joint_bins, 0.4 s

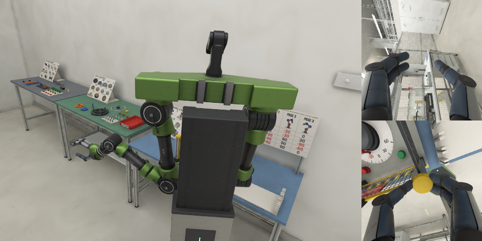R joints -2 3 120 22 -91 148, 496 -168 1030, -2 -4 -100, -76 -65 4, 29, tips 0 -23 145, 12 22 145, -12 23 145. L joints 77 -17 140 0 -77 0, 181 660 1176, 22 97 -7, -2 -7 -100, 49, tips 0 34 146, 12 -33 146, -12 -32 146. Torso joints 734. Base. Camera -816 107 1842, 91 1 -41, 4 -100 6

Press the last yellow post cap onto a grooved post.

128 126 125 128 132 126 29 128 111 137 128 143 135 128 143 135 128 128 128 128 128 128 100 128 128 128 128 128 128 128 128 128 128 128 128 128
